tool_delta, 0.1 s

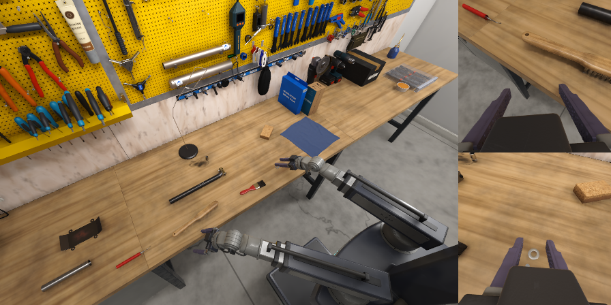R 276 972 718, -54 65 53, 70 -1 72, 37. L -148 995 290, -64 74 20, 30 0 95, 80. Camera 1930, -1 78 63, 100 1 0

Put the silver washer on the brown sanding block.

R494500507500494500500 L500500500
